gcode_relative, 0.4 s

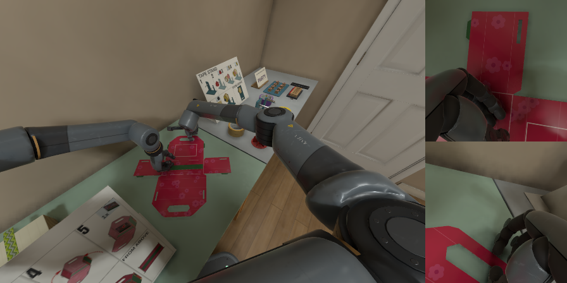R 717 -67 -1, -1 -1 -100, 97 -24 0, 4, tips 18 33 108, 25 64 109, 6 44 75, -13 41 67. L 561 54 28, 35 -61 -71, 35 -62 70, 12, tips 17 -32 123, 25 -61 124, 6 -61 125, -13 -40 67. Base. Head -16 46. Camera 124 -23 565, 67 -19 -72, -28 -96 0

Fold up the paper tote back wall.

T1 G91 G1 X0.6 Y0.0 Z-0.3 A-0.4 B-0.1 C0.0 S0.0
T1 M100 (thumb) 0.1 2.4 -2.5
T1 M100 (index) -0.4 -6.0 -2.5
T1 M100 (middle) 0.0 0.0 -3.1
T1 M100 (ring) 0.0 0.0 -3.1
T2 G91 G1 X0.0 Y0.0 Z0.0 A0.0 B0.0 C0.0 S21.3
